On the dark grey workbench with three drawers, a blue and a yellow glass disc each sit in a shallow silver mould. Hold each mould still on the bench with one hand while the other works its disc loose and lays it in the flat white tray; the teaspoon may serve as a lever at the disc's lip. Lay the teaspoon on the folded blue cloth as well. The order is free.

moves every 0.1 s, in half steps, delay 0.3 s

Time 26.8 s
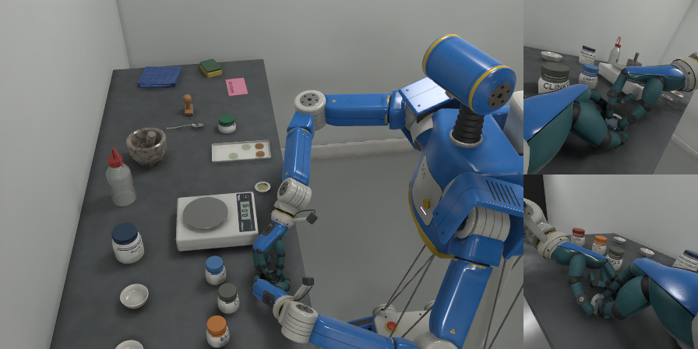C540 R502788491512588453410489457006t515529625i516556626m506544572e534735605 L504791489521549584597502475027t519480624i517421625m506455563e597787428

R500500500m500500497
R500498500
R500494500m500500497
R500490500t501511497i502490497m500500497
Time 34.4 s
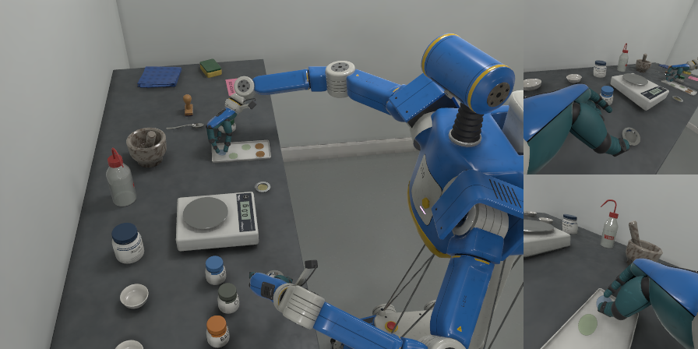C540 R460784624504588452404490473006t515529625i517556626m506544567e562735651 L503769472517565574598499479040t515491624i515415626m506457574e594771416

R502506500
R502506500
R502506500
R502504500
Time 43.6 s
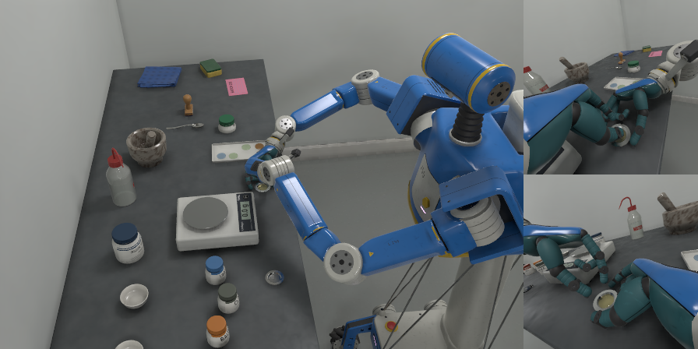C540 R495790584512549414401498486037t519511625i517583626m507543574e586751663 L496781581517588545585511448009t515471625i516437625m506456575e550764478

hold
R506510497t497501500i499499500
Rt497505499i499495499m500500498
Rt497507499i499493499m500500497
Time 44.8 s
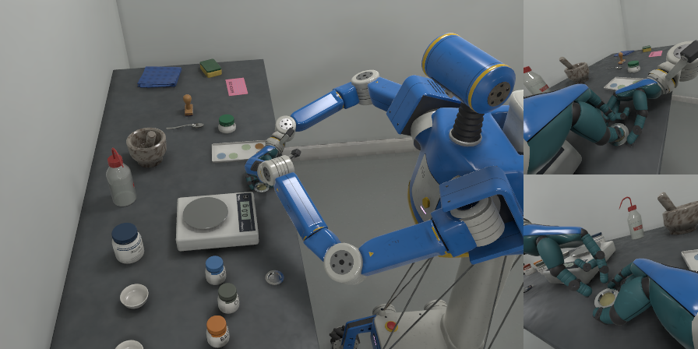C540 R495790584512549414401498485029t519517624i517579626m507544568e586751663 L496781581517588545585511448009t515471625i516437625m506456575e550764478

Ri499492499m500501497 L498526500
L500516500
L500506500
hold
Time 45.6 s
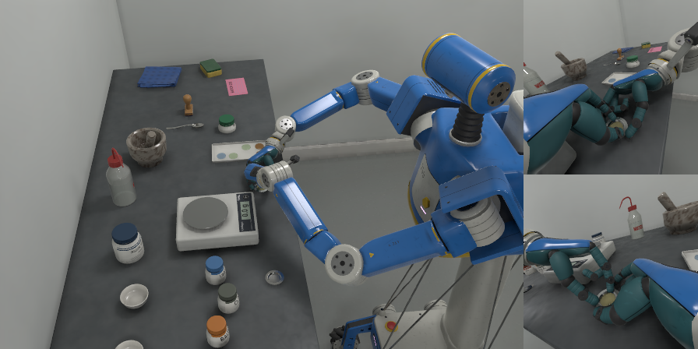C540 R495790583512549414401498485029t519518624i517578625m507545564e586751663 L495787581517588544584510447009t515471625i516437625m506456575e551766479

L500502498
L500504498
hold
L500502500
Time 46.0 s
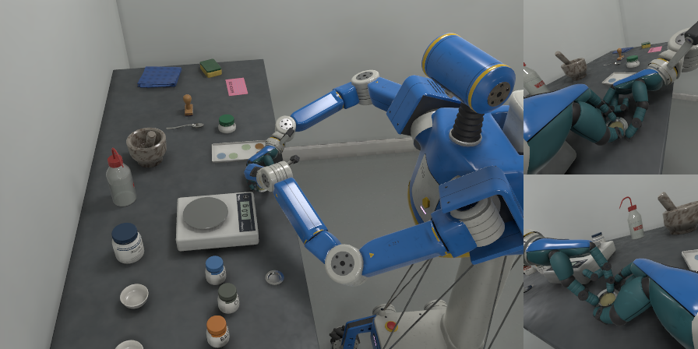C540 R495790583512549414401498485029t519518624i517578625m507545564e586751663 L495787581517588544584510447009t515471625i516437625m506456575e551766479

L498504500
L498504502
R504510498 L498502502t499500499
L498502502t498499499
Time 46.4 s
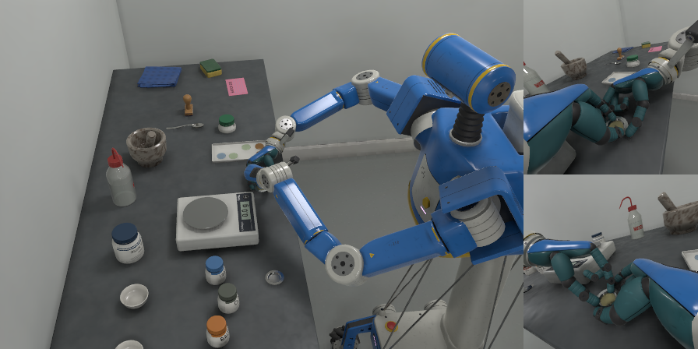C540 R495790583512549414401498485028t519518624i517578625m507545564e586751663 L495787581517588544584510447009t516470625i516437625m506456575e551767479

hold
L498502500
L498502500t498500500
L496502502t497500500
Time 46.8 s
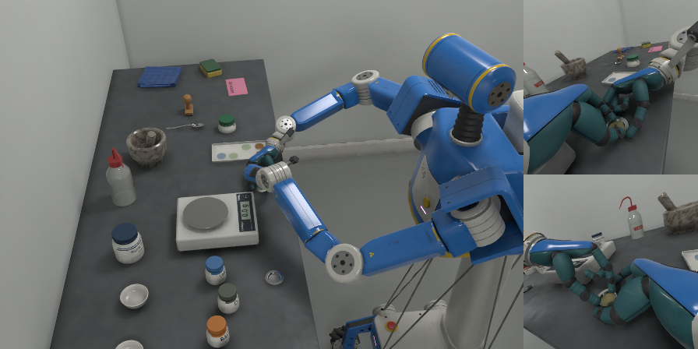C540 R495790583512549414401498485028t519518624i517578625m507545564e586751663 L495787582517588544584510447008t516470624i516437625m506456575e551766479

hold
hold
L498502502
Lt498501501
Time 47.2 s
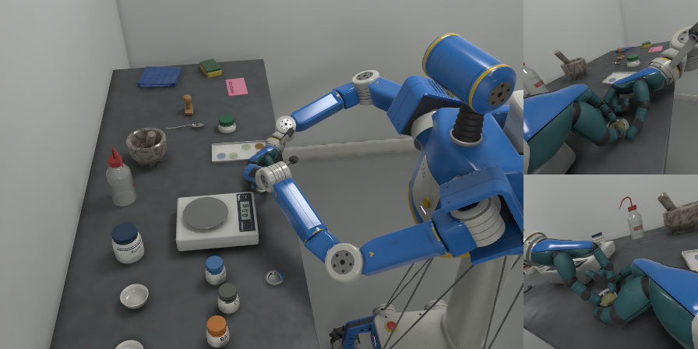C540 R495790583512549414401498485028t519518624i517578625m507545564e586751663 L494787582517588544584510447008t516470624i516437625m506456575e551766480

L498500500
Lt499502501
L498502500
hold
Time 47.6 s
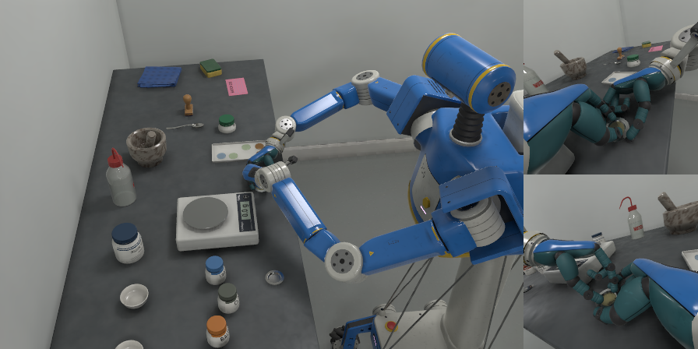C540 R495790583512549414401498485028t519518624i517578625m507545564e586751663 L494788582517588544584510447007t514469624i516437625m506456575e551766480

hold
Lt500502500
hold
Lt500503500
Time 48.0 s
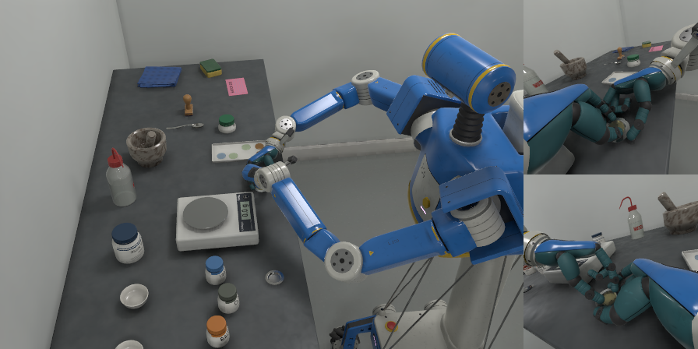C540 R495790583512549414401498485028t519518624i517578625m507545564e586751663 L493788582517588544584510447007t514469625i516437625m506456575e551766480

hold
hold
L500500498t500501500i500505500
hold
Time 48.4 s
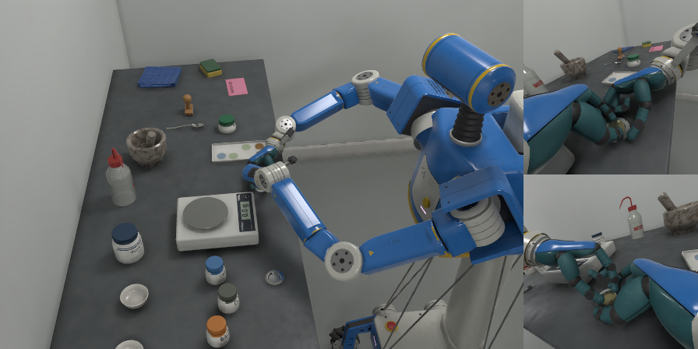C540 R495790583512549414401498485028t519518624i517578625m507545564e586751663 L493788582517588544584510447008t515470624i516437625m506456575e551766480

Li500505500
Li501506500
Li501506500
Lt500498500i500504499m500500499
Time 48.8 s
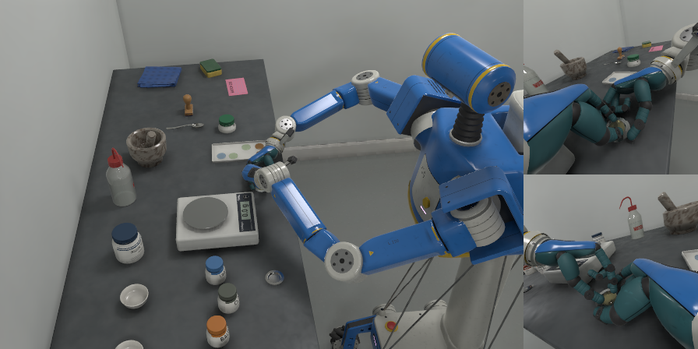C540 R495790583512549414401498485028t519518624i517578625m507545564e586751663 L493788582517588544584510447006t515470624i516441626m506457575e551766480

Lt501493499i501507497m500500497
Lt501489497i502510495
Lm500500497
Lm500500497
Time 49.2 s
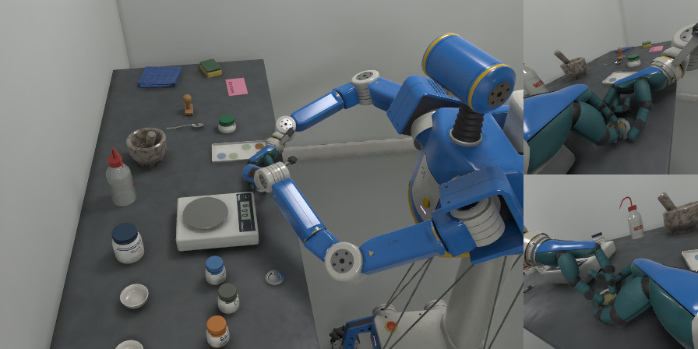C540 R495790583512549414401498485028t519518624i517578625m507545564e586751663 L493788582517588544584510447005t515470624i516443626m506456574e551766480

Lm500500497
L500496500
L500494500m500500497
L500490500t500492498i501510497m500500497
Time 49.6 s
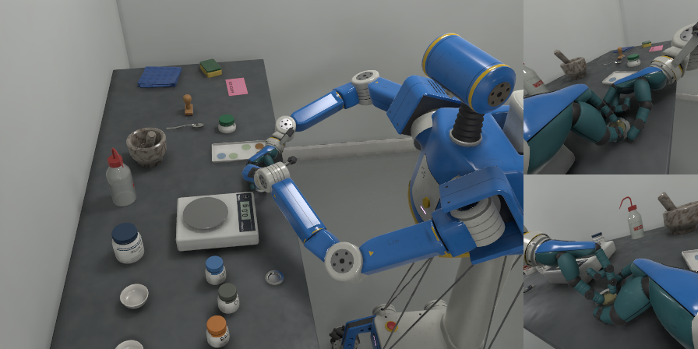C540 R495790583512549414401498485028t519518624i517578625m507545564e586751663 L493788582517588544584510447005t516469624i517442626m506456570e551766480

L500486498t500495499i500506498m500500497
L500484498t500496499i500505498m500499498
L502486498
hold
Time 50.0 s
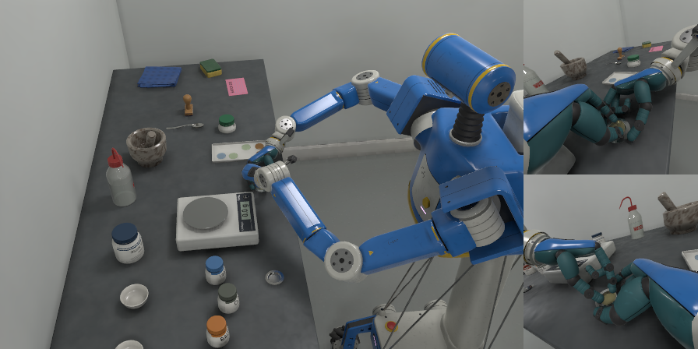C540 R495790583512549414401498485028t519518624i517578625m507545564e586751663 L493787582517588544584510447006t515470624i516442626m506456567e551766480

Lm500501501
hold
hold
hold
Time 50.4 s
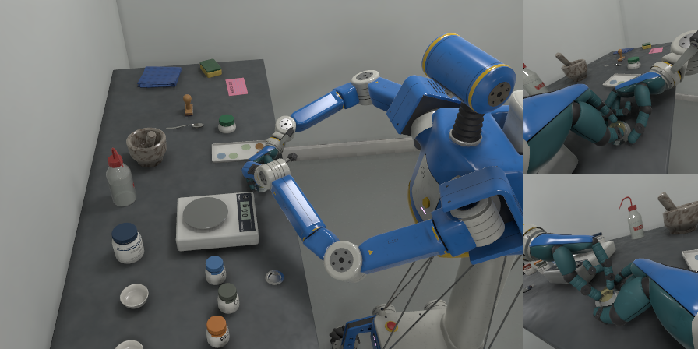C540 R495790583512549414401498485028t519518624i517578625m507545564e586751663 L493785582517588544584510447007t515471624i516443625m506455566e550765480

hold
L498500500
hold
hold
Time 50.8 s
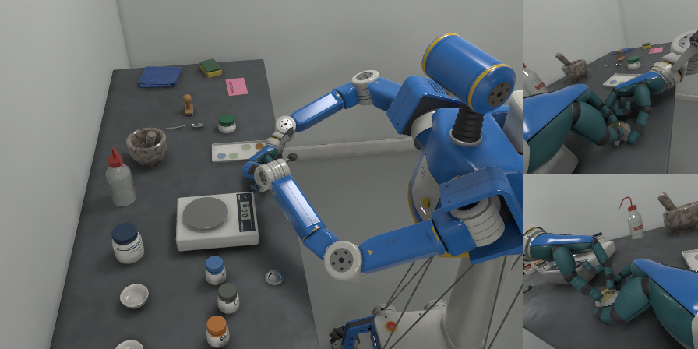C540 R495790583512549414401498485028t519518624i517578625m507545564e586751663 L493785582517588544584510447006t515471624i516443625m506456566e550765480

hold
Rt499503500i499496500 L500484498
Rt500499500i500499500 L500468498
Rt500498500i500502500 L503450492500498500500
